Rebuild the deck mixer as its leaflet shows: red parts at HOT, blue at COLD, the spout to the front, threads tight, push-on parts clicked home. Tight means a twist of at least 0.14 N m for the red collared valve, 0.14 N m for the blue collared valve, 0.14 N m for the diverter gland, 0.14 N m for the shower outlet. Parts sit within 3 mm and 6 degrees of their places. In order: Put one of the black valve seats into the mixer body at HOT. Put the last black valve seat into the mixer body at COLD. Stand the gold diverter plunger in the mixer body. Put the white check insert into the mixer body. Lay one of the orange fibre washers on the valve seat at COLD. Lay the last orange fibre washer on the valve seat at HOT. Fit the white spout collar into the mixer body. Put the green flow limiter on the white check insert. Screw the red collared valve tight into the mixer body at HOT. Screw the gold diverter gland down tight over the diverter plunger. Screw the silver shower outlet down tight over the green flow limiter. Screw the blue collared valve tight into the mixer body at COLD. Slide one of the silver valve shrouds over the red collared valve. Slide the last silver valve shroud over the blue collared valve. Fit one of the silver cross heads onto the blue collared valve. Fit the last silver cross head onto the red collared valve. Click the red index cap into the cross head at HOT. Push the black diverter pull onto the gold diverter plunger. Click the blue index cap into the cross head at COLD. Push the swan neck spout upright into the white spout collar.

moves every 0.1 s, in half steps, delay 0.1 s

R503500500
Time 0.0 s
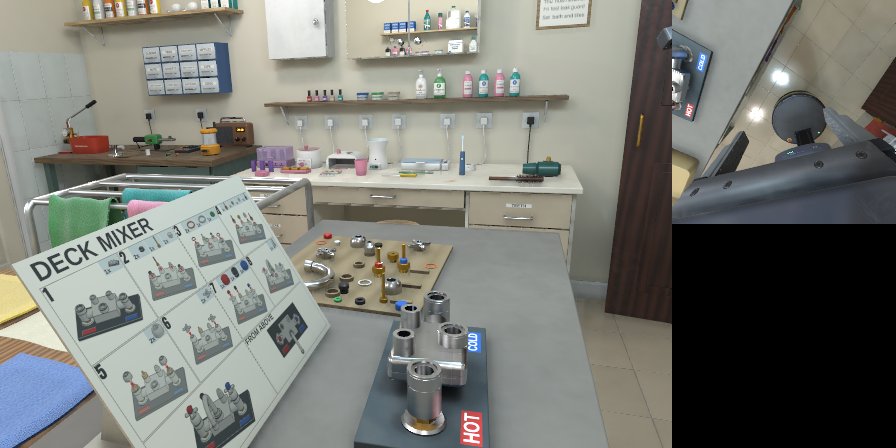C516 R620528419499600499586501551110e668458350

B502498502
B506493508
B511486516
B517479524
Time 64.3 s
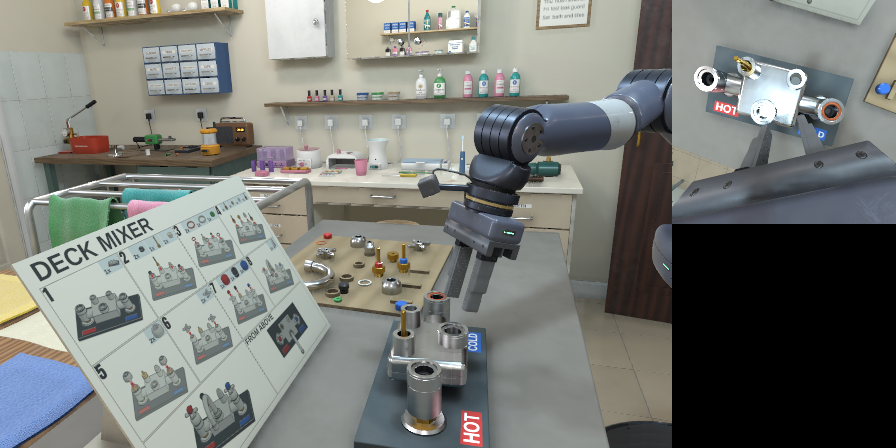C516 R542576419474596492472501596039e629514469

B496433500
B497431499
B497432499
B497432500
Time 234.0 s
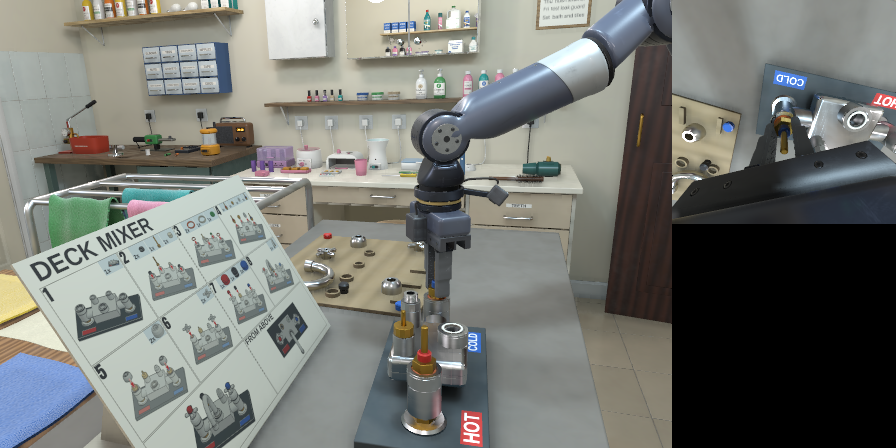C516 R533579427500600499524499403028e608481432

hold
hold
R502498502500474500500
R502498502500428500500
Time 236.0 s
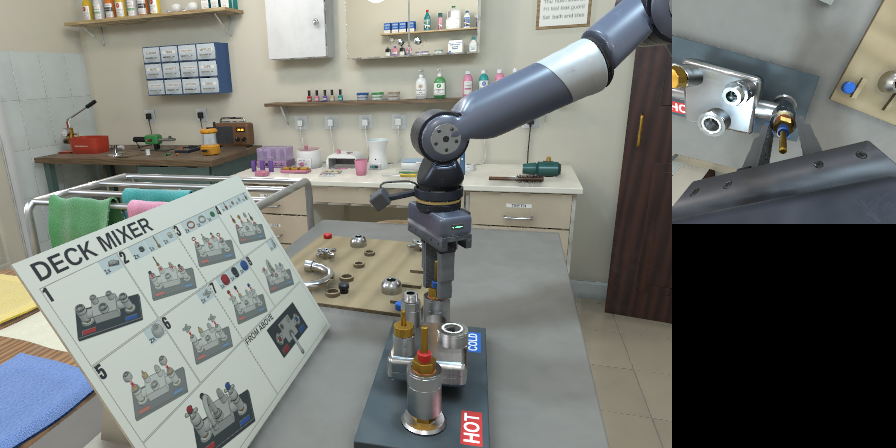C516 R533579427500600499451501587035e608481432

R502498502500386500500
R502498502500386500500
R502498502500386502500
R504498501500386502500
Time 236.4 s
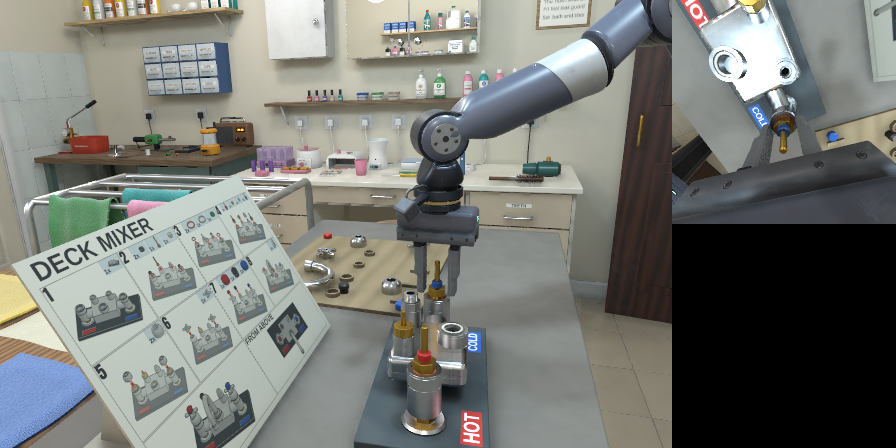C516 R533579427500600499402500519035e608481432

R502498502502384500500
R502498502502384500500
R502498500500410500500
R502498502498456500500
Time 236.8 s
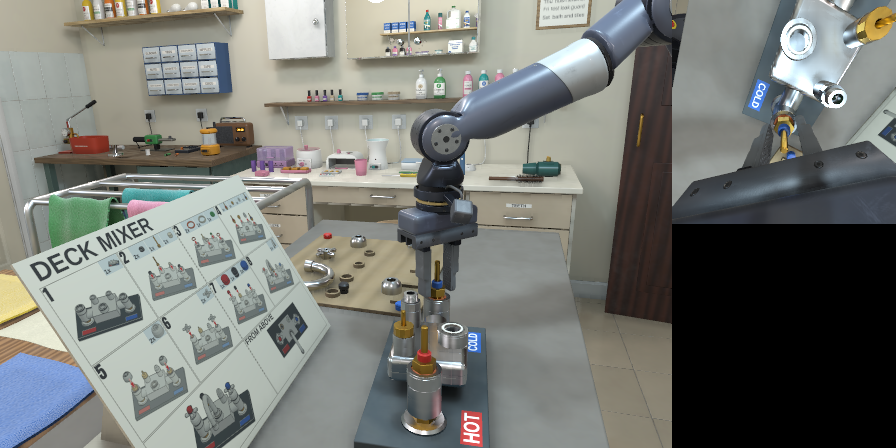C516 R533579428500600499421500439035e608481432

R502498502
hold
hold
R502498502500500502465
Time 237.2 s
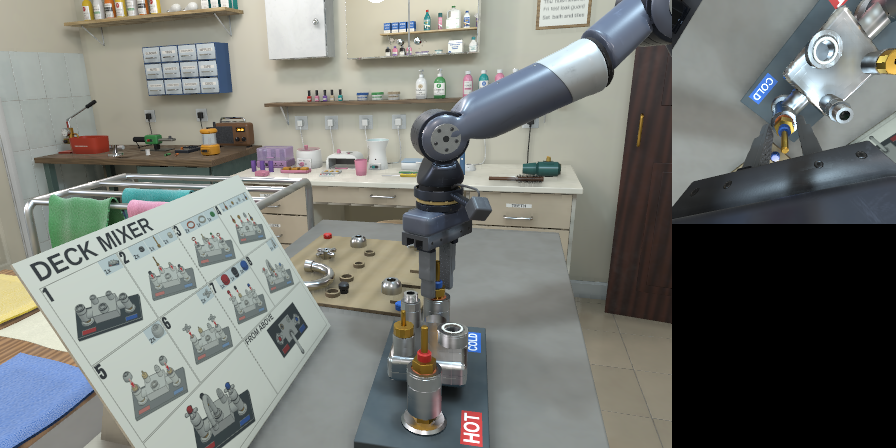C516 R533579428500600499428499431035e608481432

hold
hold
hold
hold
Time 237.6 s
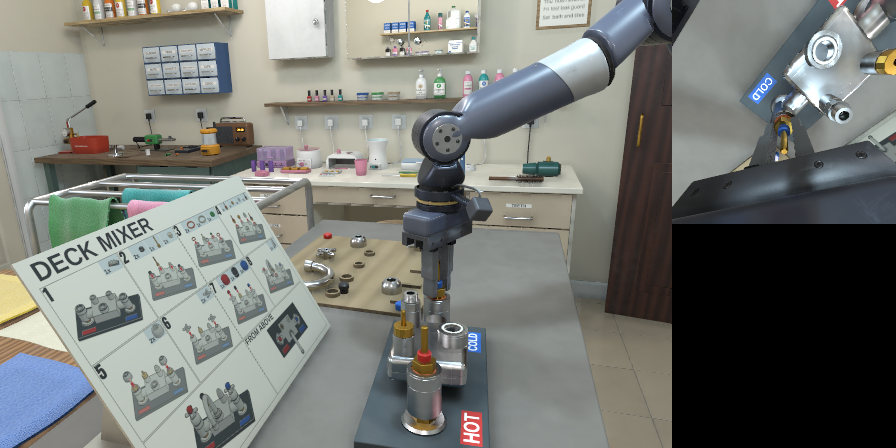C516 R533579427499600499428499431023e608481432

hold
R502498502500528498500
R502498502500574498500
R502498502500604500500
R502498502500614500500
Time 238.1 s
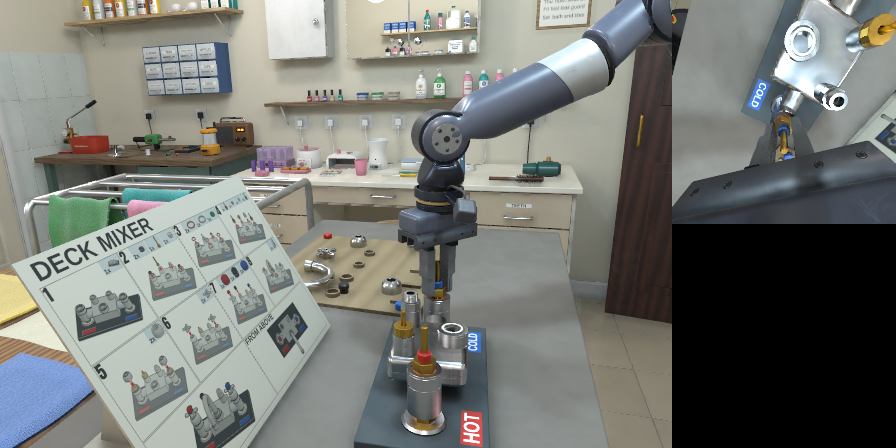C516 R533579427500600499405499470023e608481432

R502498502500616500500
R502498502500616500500
R502498502500616500500
R502498502498616500500
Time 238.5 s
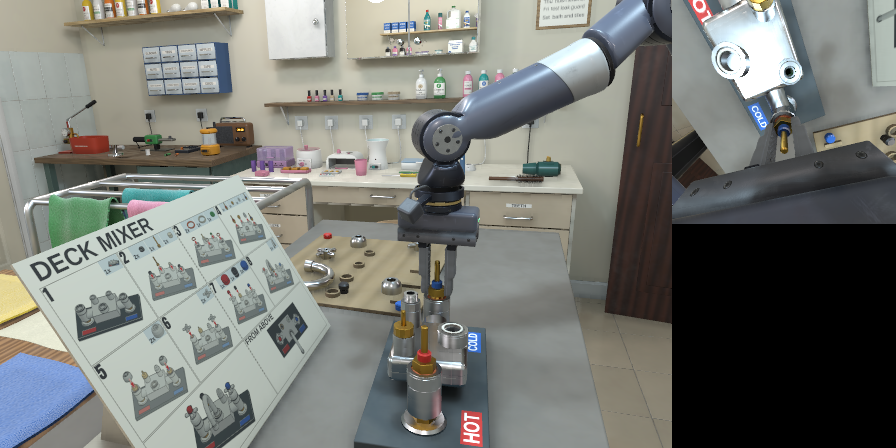C516 R533579427500600500416500555023e608481432

R502498502498614500500
R502498502498616500500
R502498502498618500500
R502498502498616500500
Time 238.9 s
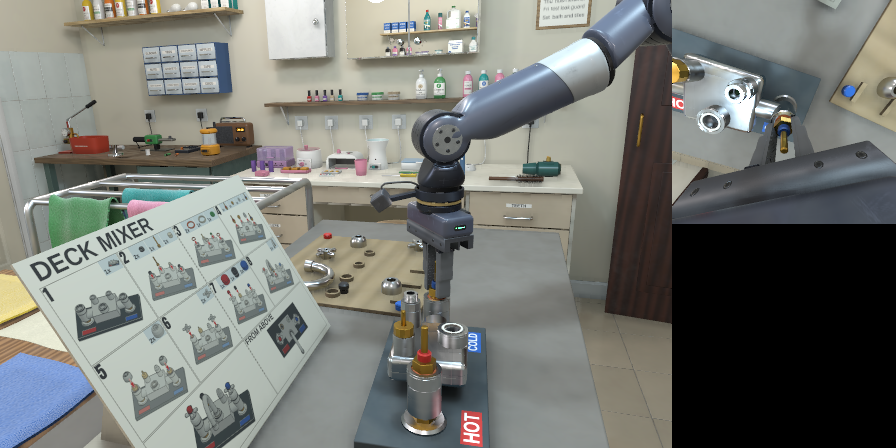C516 R533579427500600500488500599023e608481432

R502498502498616500500
R502498502498614500500
R502498502498616500500
R502498502498616500500
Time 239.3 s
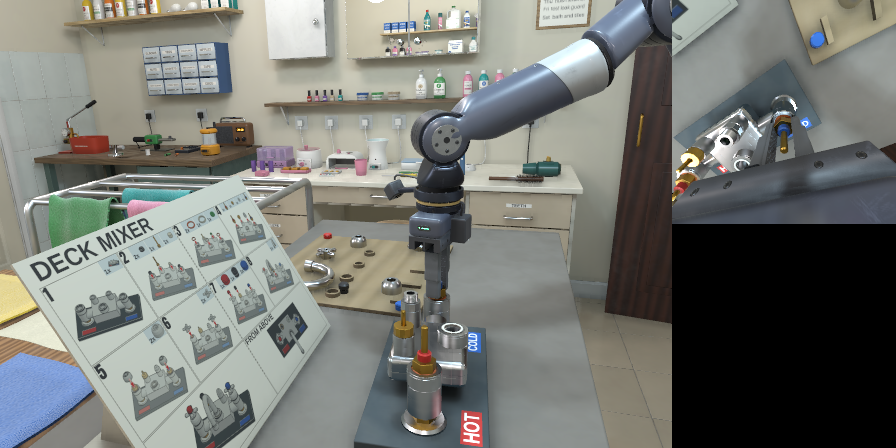C516 R533579427500600500576500565023e608481432

R502498502498616500500
R502498502498614502500
R502498502498616502500
R502498502498618502500
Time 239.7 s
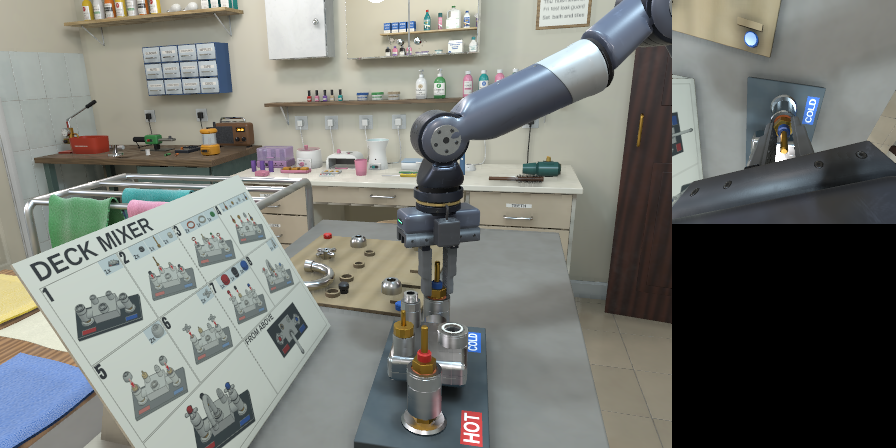C516 R533579427500600499600500495023e608482432

R502498502500616502500
R502498502500614502500
R502498502500614502500
R502498502500614500500
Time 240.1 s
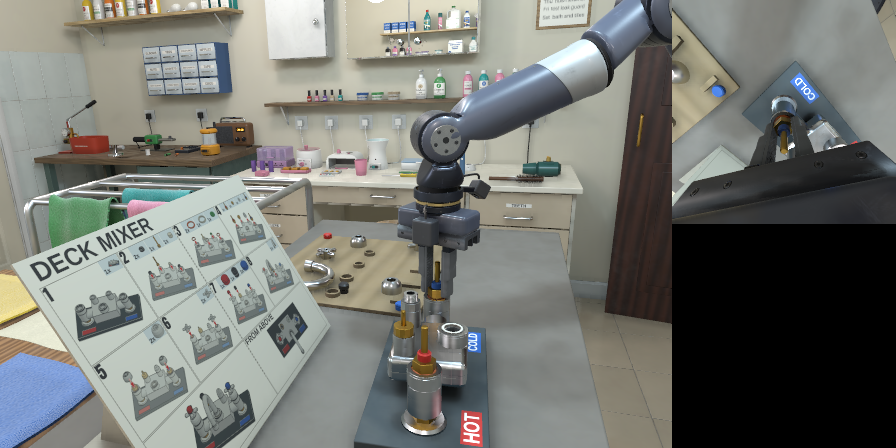C516 R533579427500600499560499420023e608482432

R502498502500592500500
R502498502500544502500
hold
hold
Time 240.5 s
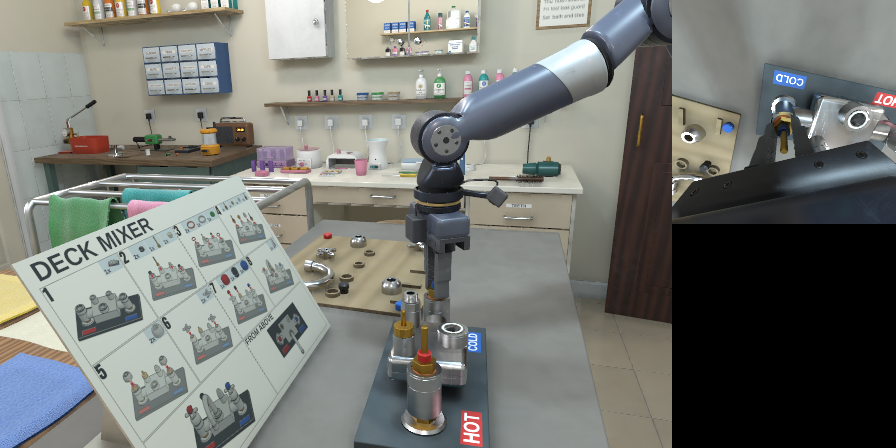C516 R533580427500600499523499403023e608481432

R502498502500498500512
hold
R502498502500500502500
hold
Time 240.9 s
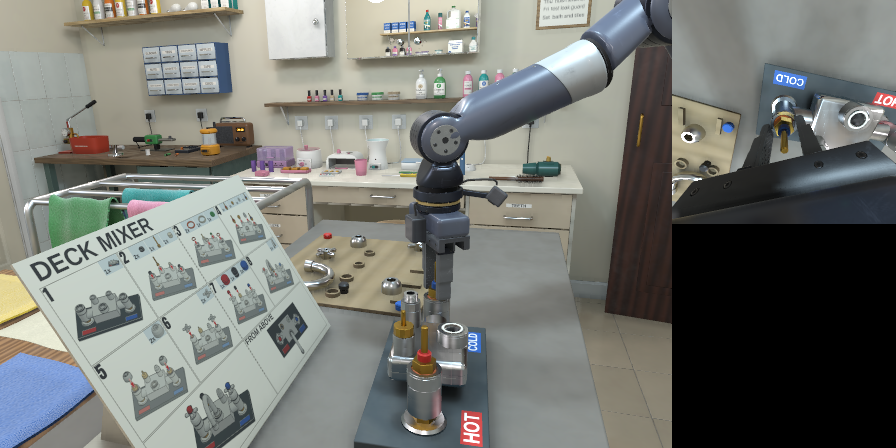C516 R533580428500600499523499403035e608481432

R504498501500492500500
R502498502500452500500
R500498502500408500500
R502498502500390500500
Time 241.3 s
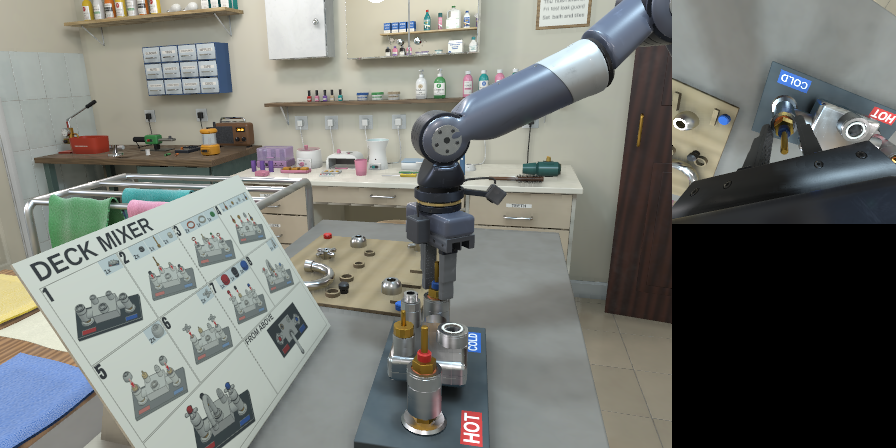C516 R533579428500600499564499424035e608481432

R502498502500384500500
R502498500500386500500
R502498500500386500500
R502498502500384500500
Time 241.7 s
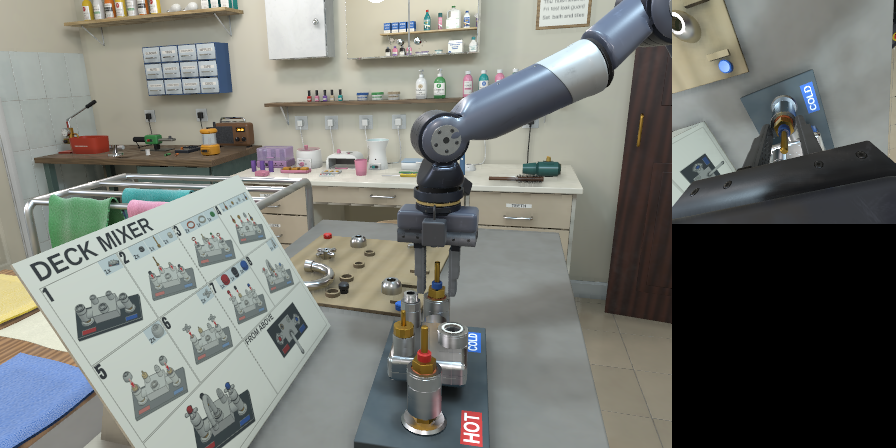C516 R533579427500600499599500489035e608482432

R502498502500384500500
R502498502500384500500
R502498502498384500500
R502498502498384500500
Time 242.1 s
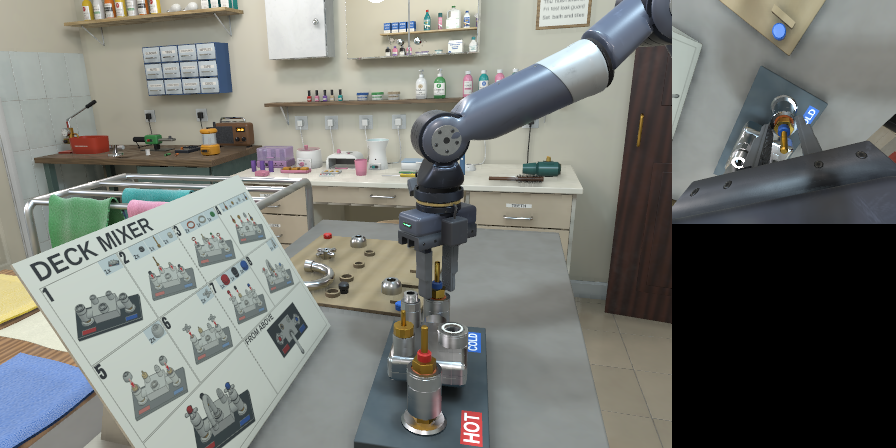C516 R533579427500600499572501569035e608481432

R502498502500386500500
R502498502500384502500
R502498502500384502500
R502498502500384500500
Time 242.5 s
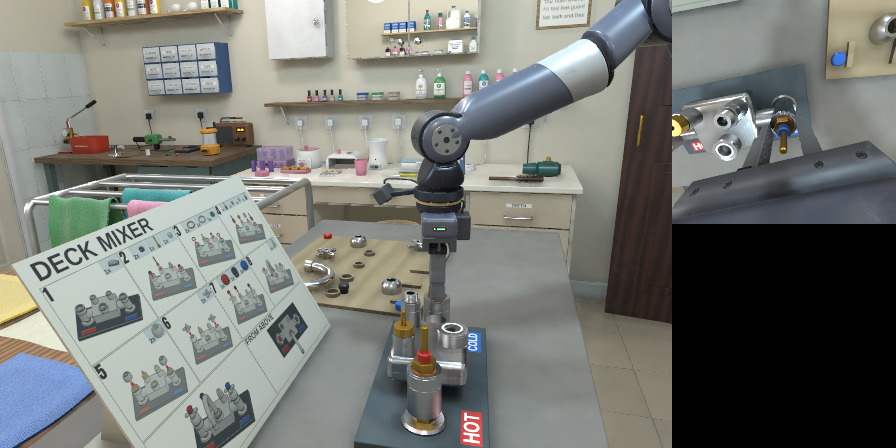C516 R533579428500600499494501600035e608481432

R502498500502384500500
R502498500500384500500
R502498502500384500500
R503500503500386500500
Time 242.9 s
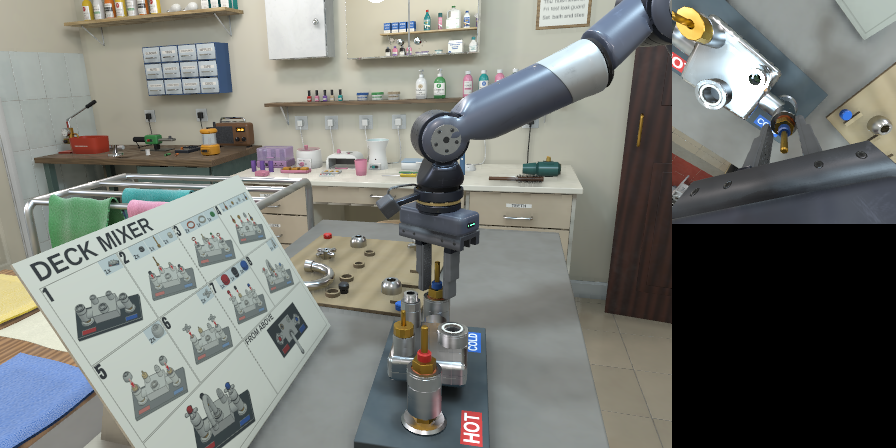C516 R533579428500600499413501550035e608481432

R502500502500386502500
R502498500500386502500
R502496500500384500500
R502498502500384500500
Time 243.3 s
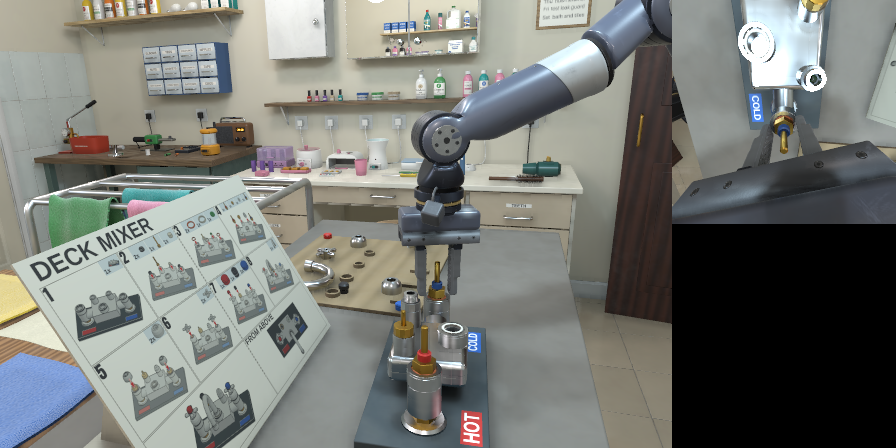C516 R533579427500600499406500466035e608481432

R502500502500392500500
R502498502500434502500
R502498502500476502500
R504498501500496500500
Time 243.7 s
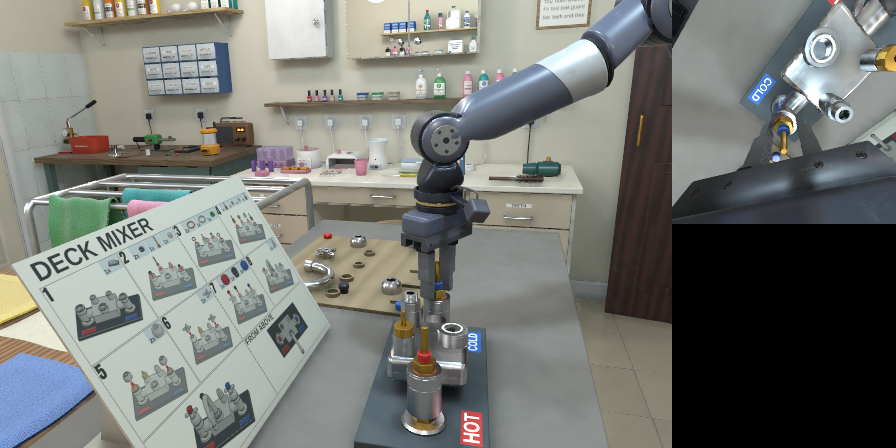C516 R533580428500600499427499431035e608481432

hold
R502498502500500500465
hold
hold
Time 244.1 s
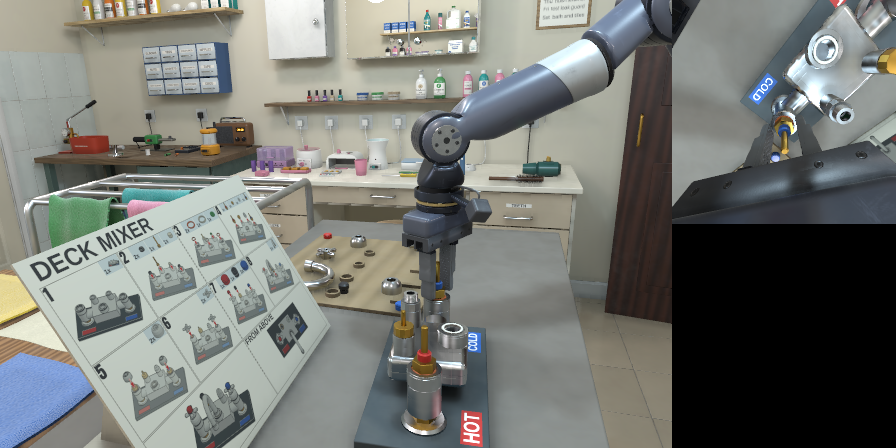C516 R533580428500600499428499431025e608481432

hold
R502498502
hold
R502498502500508500500
R502498502500550500500
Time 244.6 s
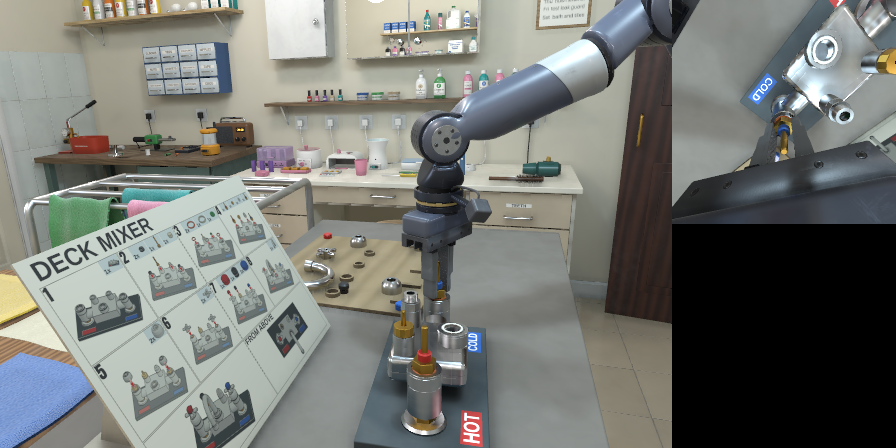C516 R533580427500600499426499433023e608481432

R502498502500592500500
R502498502500610500500
R502498502500614500500
R502498502500616500500
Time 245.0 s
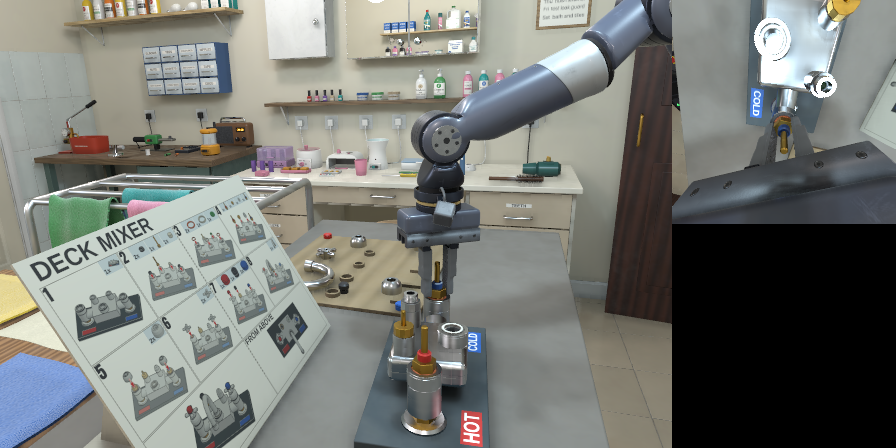C516 R533580427500600499400500504023e608481432

R502498502500614500500
R502498502500616500500
R502498502500614500500
R502498502498614500500
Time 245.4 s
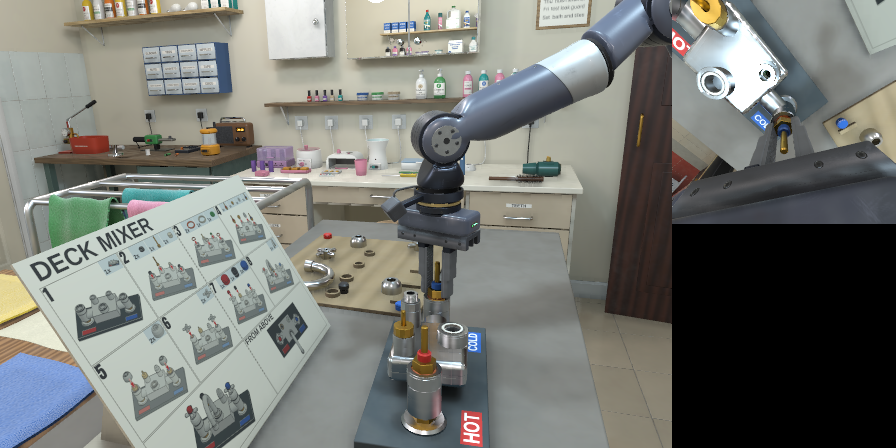C516 R533580427500600499438501579023e608482432

R502498502498616500500
R502498502500616500500
R502498502500616500500
R502498502498614500500
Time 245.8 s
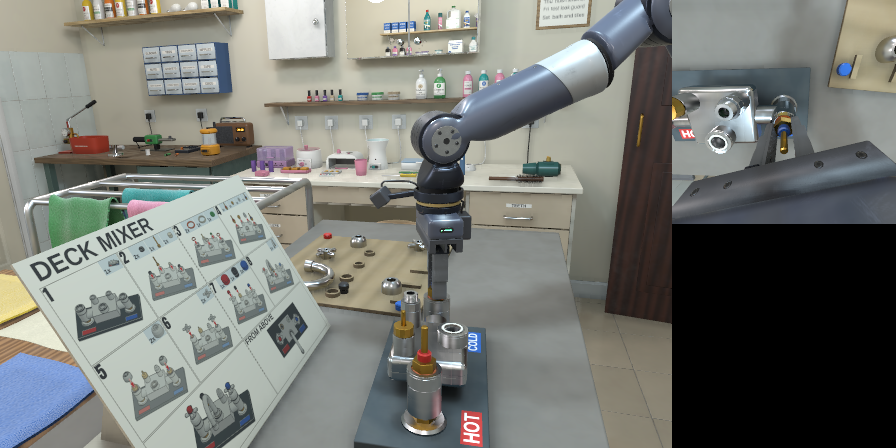C516 R533580427500600499520501598023e608482432

R502498502500616500500
R502498502500616500500
R502498502498616500500
R502498502500614500500
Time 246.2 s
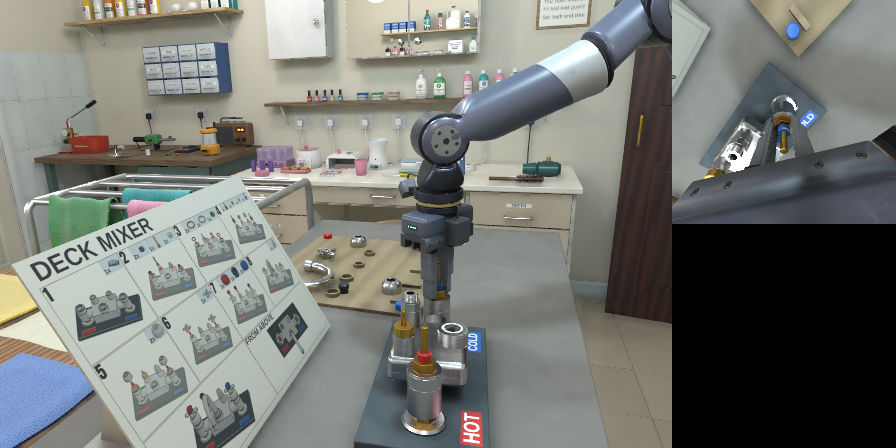C516 R533580427500600499588500547023e608482432

R502498502500614500500
R502498502500616500500
R502498502500616500500
R502498502500614502500
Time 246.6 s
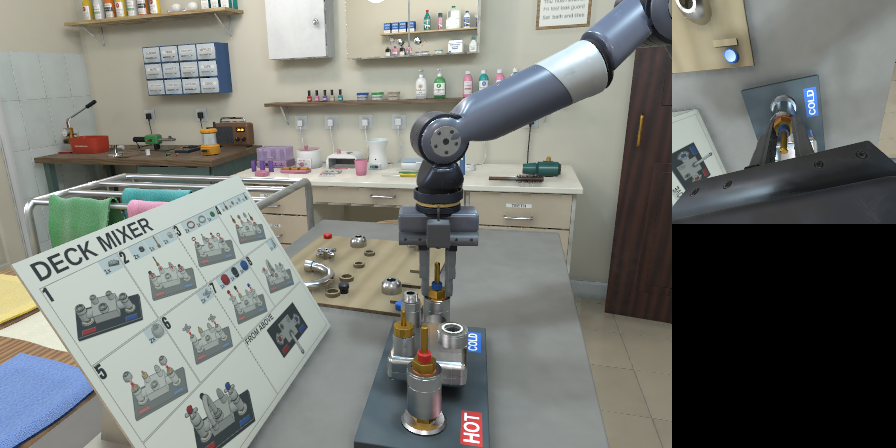C516 R533580427500600499593499463023e608482432

R502498502500616500500
R502498502500614500500
R502498502500606500500
R502498502500566500500
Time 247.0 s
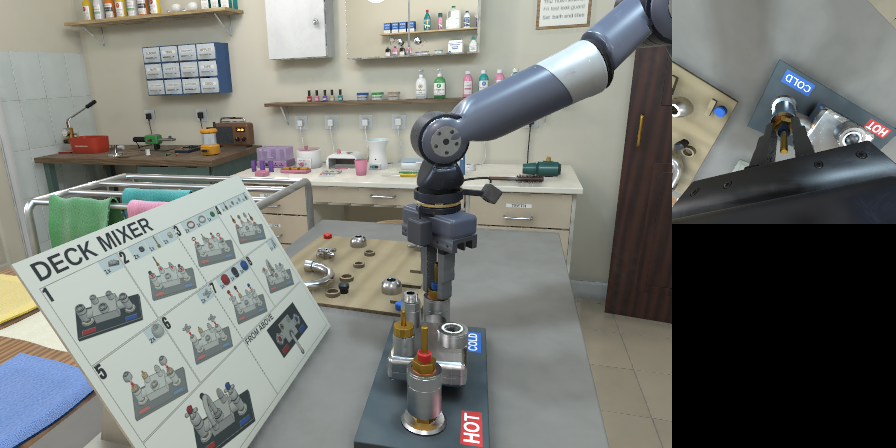C516 R533580427500600499534499406023e608482432

R502498502500524502500
hold
R502498502500500500500
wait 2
R502498502500500500512
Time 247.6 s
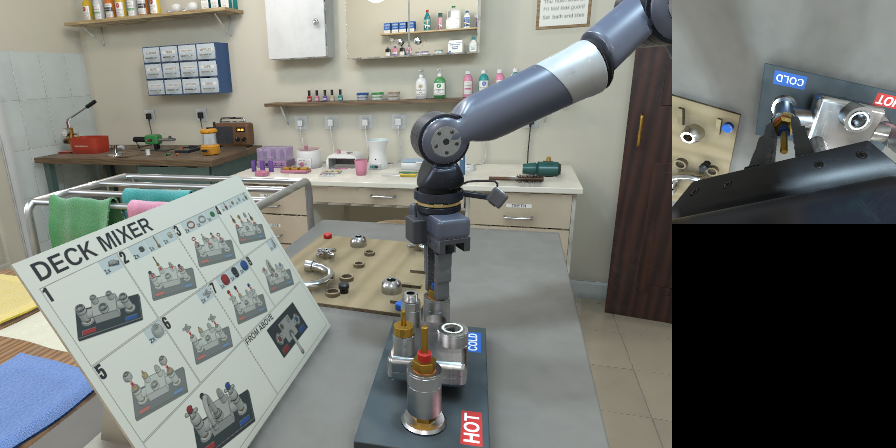C516 R533580427500600499524499403023e608482432

hold
hold
hold
R502498502500492500500
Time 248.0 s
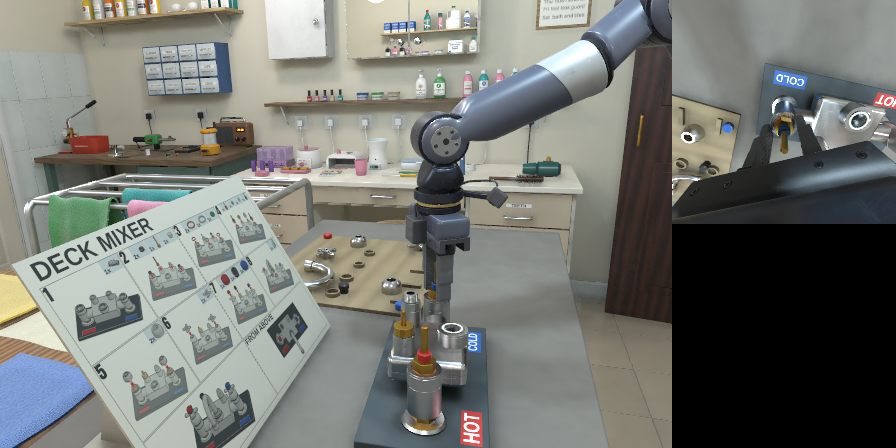C516 R533580427500600499523499403035e608482432

R502498502500456500500
R502498502500418502500
R502498502500400502500
R502498502500398500500
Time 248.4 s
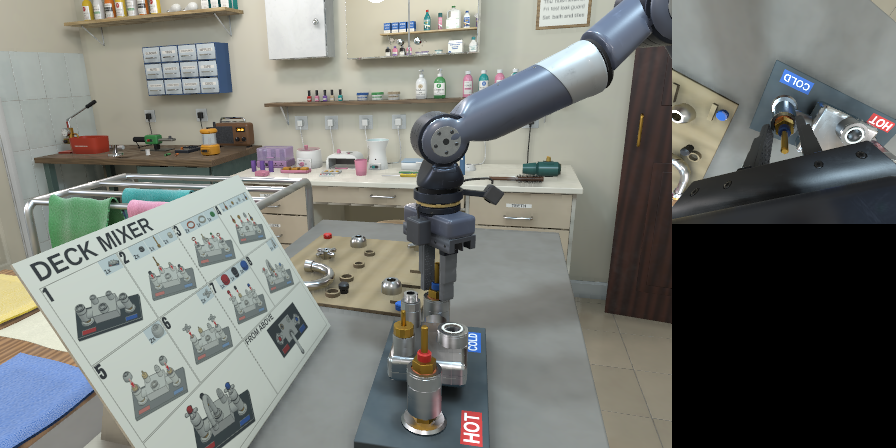C516 R533580428500600499561500421035e608481432

R502498502500396500500
R502498502500396500500
R502498500500396500500
R502498500500398500500
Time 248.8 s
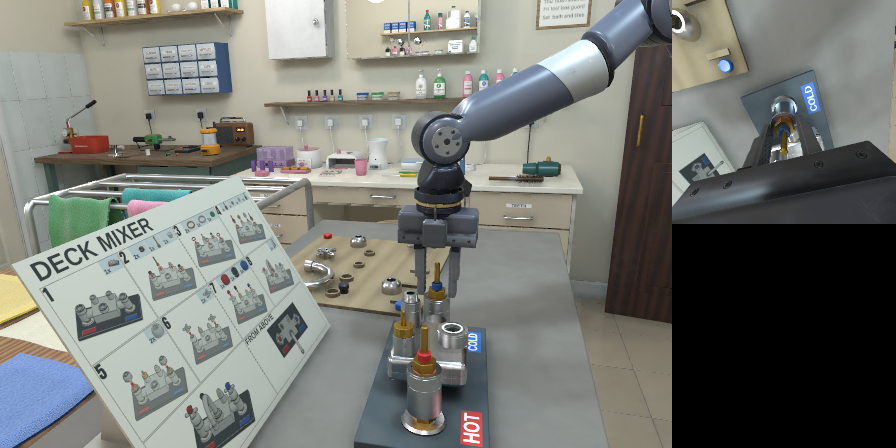C516 R533580428500600499599500488035e608482432

R502498502500398500500
R502498502500396500500
R502498502500396500500
R502498502500394500500
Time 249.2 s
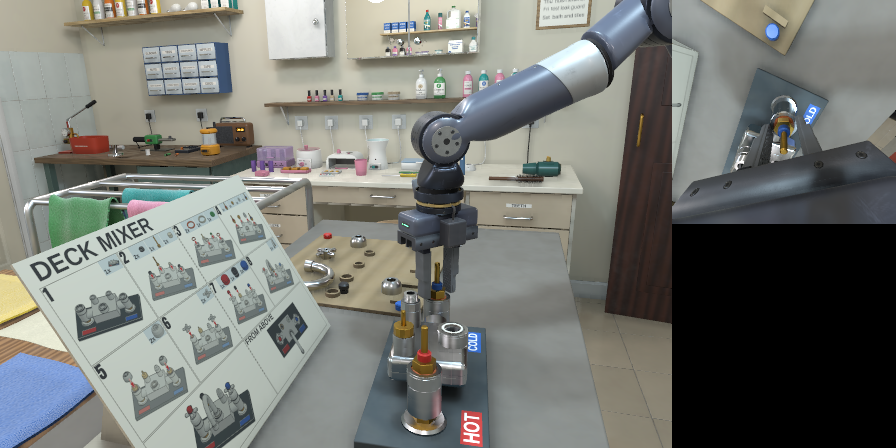C516 R533580428500600499580501560035e608482432

R502498502500394500500
R502498502500396500500
R502498502500398500500
R502498502500404500500
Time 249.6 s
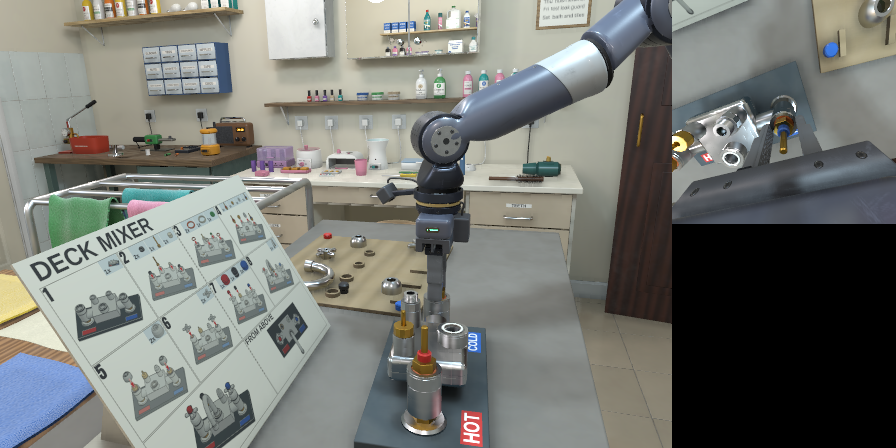C516 R533580428500600499513501599035e608482432

R502498502500440500500
R502498500500480500500
hold
hold
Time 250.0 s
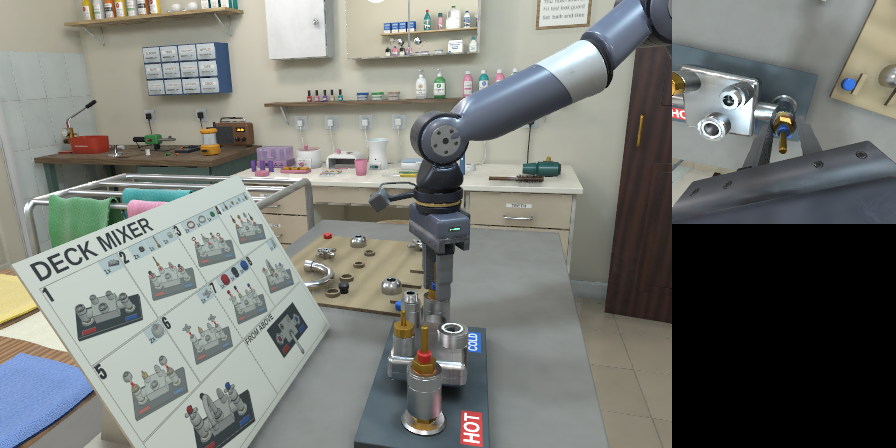C516 R533580427500600499476501597035e608482432

R502500502500500502465
hold
R502498502500500500500
hold
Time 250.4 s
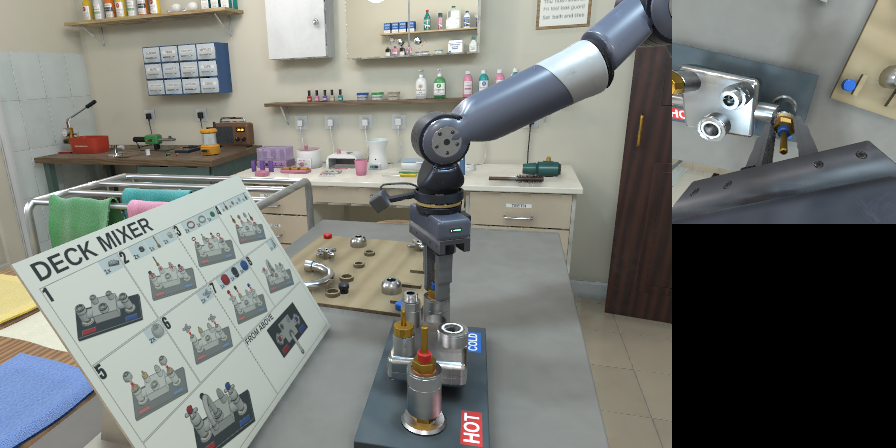C516 R533580427500600499476501597023e608482432

R502496502500508500500
R502496502500542500500
R502496502500580500500
R502496502500598500500
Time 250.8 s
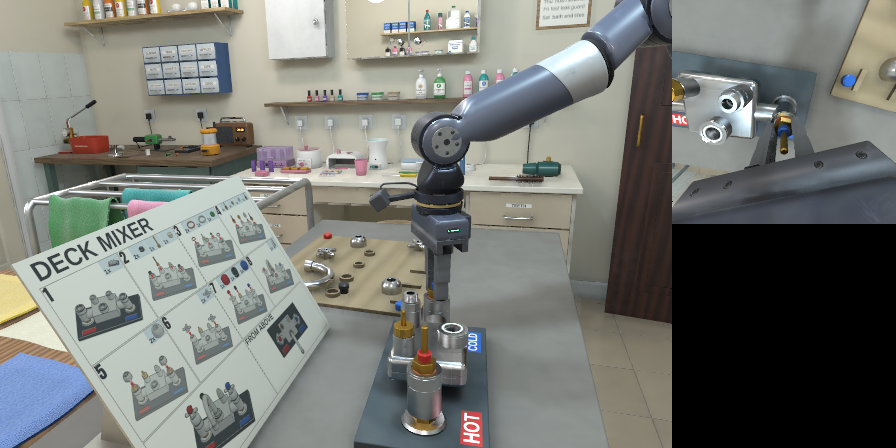C516 R533580427500600499498501600023e608482432

R502496502500602500500
R502496502498602500500
R502496502498602500500
R502496502500602500500
